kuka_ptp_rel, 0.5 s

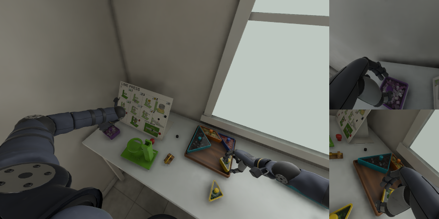R joints 69 58 -105 105 68 -20 27, 475 -163 979, -13 27 -95, 84 55 4, 34, tips 15 22 124, 23 71 125, 6 72 125, -10 40 66, -22 39 59. L joints 45 64 -73 83 38 -91 158, 454 571 952, 23 21 -95, 55 -83 -5, 34, tips 15 -22 125, 23 -72 126, 6 -71 126, -10 -40 66, -22 -39 59. Torso joints 880. Base. Camera 126 32 1596, 66 28 -70, 39 -92 0

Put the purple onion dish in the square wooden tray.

R: PTP_REL {A1 -28.80, A2 5.24, A3 21.11, A4 20.38, A5 -47.74, A6 -18.08, A7 43.05}
R: GRIP(34.2)
L: PTP_REL {A1 -0.04, A2 -0.15, A3 -0.04, A4 -0.31, A5 -0.03, A6 0.18, A7 -0.05}
L: GRIP(34.4)
SET_torso({t1 0.9})
